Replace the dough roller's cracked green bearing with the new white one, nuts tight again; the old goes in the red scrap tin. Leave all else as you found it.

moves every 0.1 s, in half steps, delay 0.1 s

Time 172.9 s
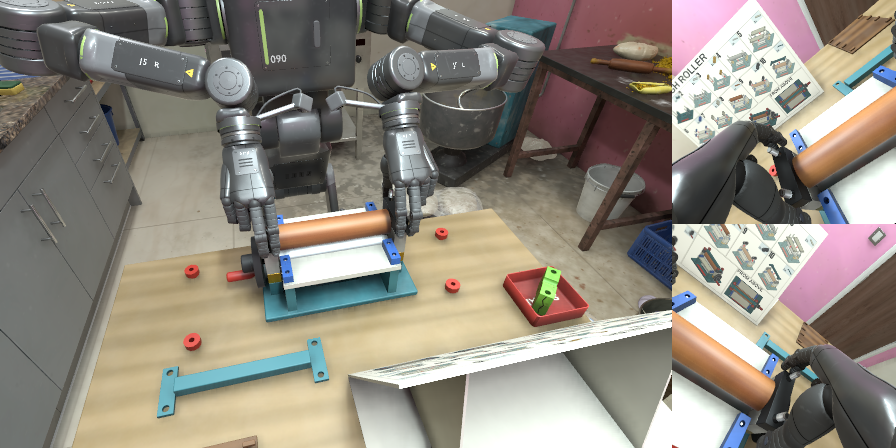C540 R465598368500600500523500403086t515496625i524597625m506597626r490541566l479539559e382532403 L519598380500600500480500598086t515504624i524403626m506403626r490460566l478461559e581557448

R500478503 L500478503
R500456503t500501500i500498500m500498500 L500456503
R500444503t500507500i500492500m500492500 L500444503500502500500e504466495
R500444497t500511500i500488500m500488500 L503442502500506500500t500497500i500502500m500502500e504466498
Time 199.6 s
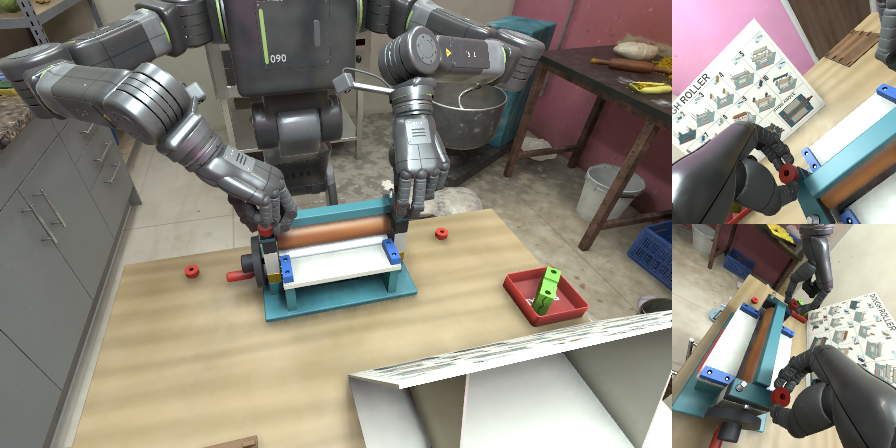C540 R466590362500600500600500493018t514532624i524564625m506567625r490540564l479539558e378549405 L521590374500600500497500600018t516469624i524435625m506436625r490460564l479461558e580556448

R500496503500584500500t503515495i499490497m499490496r500500497e484490508 L502496501499584502500t500483495i499509498m499509497
R500498503498588499500r500500497l500500498e503518500 L502496501499588502500r500500497l500500498
R499498502498592499500t503516495i498489497m500490497r500500497l500500498e520544493 L500498500500590500500i498509497m500509496r500499497l500500498
R499496502500594500500l500501498 L500498500500594500500i498510497m500510496l500500498
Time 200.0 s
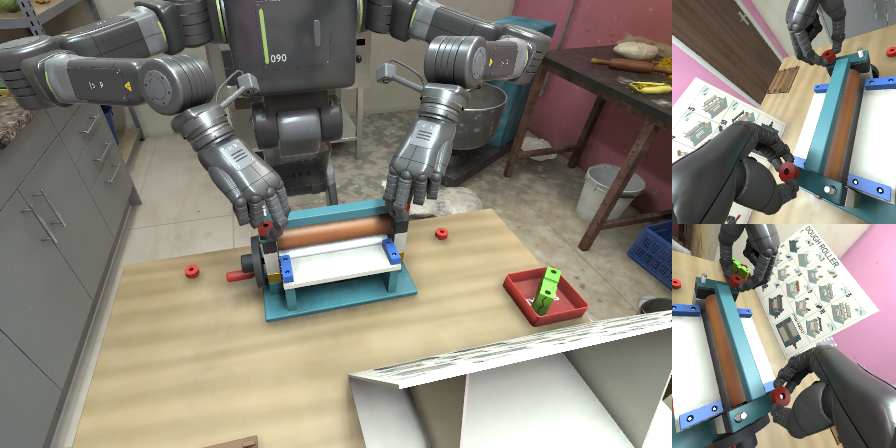C540 R466590363500600501575500434017t514533623i524563625m506566625r490540560l479539555e374548406 L521590374500600500558499581017t516467624i524435625m506437625r490460561l479461555e584555452

R499496502500598503500r500501498l500501498 L500498500500598500500t499484495i498509497r500499497l500499498
R499496502499582502500t501509497i499494498m500495498l500500499 L500496503499580502500t499491497i499505498m500505498r500500499l500500499
R498496503499540502500t499501500i500499500m500500499r500500501l500499501 L500496503500540503500t500499500i500501500m500501500r500501501l500500501
R496498505500492500500t499500500i500501500m500502500 L500498503500492500500t500501500i500499500m500499500
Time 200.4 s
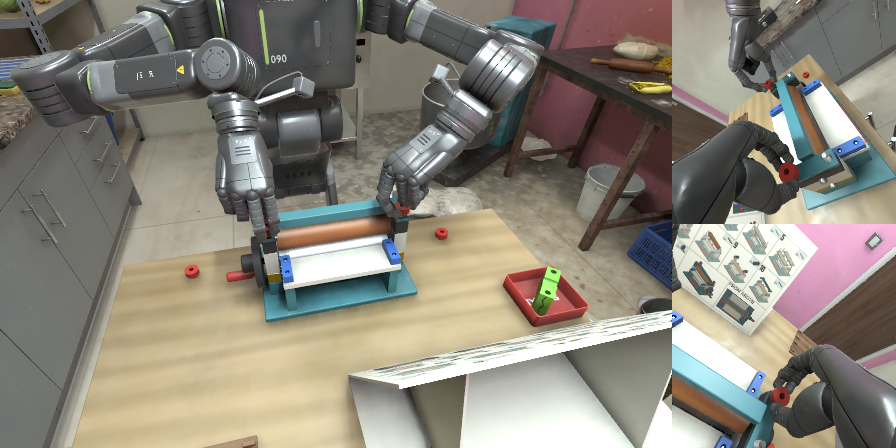C540 R467590362500600500518500402017t516532624i524564625m506565625r490541558l479540552e384552402 L521590374500600500596500528017t516468624i524435625m505437625r490459558l478460553e578557446

R496498502500444500500t499499500i500502500m500502500 L499498504501444498500t500502500i500499500m500499500
R496498502500412500500t499499499m500502500 L499498504501414498500t500502500i500499500m500498500e540488537
R498498503500404500500e450492523 L498498503500406500500i500499500
R499496502498406499500 L498498503499408502500t500501500e516504519
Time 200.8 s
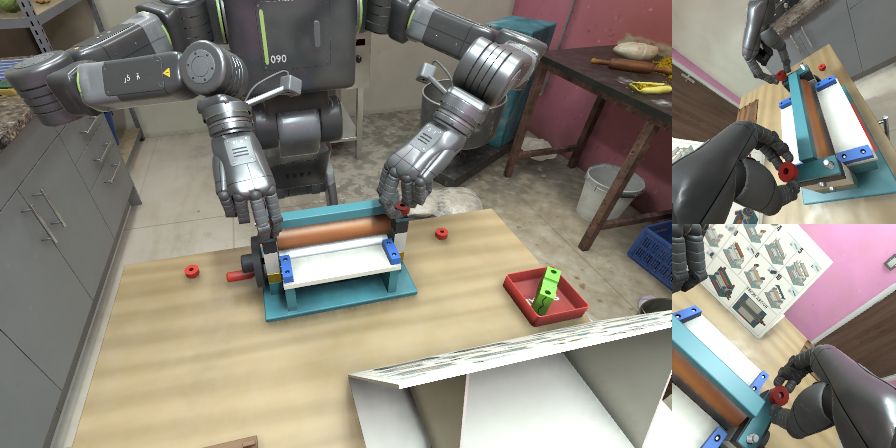C540 R466590363499600500547501412022t515531624i525567626m506568625r490540559l478539554e379552405 L521590374501600501582499557022t517470624i524432625m505434625r490460559l478460554e582556450

R500496500500408497500 L498498503499410502500e496524502
R500498500500408497500i499498499 L498498503500410500500i500501500
R500498500500408497500i499498499 L496496502500410500500
R500496500501408498500 L497496500500408500500t500501500r500500501l501500501
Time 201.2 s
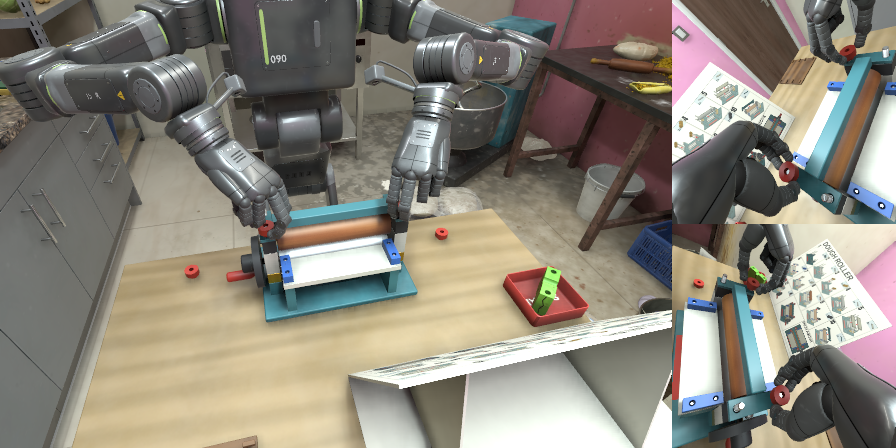C540 R466590362499600500592501462023t515530623i525567625m506569625r490540559l478539554e375552406 L521590374500600500528500596023t517471624i524432625m505433625r490460559l478460554e583558452

R502496501501414498500t500499501i499500500m500498500r500500507l500500506 L497498500500414500500t498499500i500502500m501502500r500500507l501501506
R502498501498446499500t500500501i499500500m500496500 L499498502500446500500t499499500i500501500m501501500
Lt500492498i499503499m500503499r500500503l500500502
R499496504500500500500t500499500i500501500m500501500 L499498504501498498500t501485496i499506499m500506498r500499498l500499498
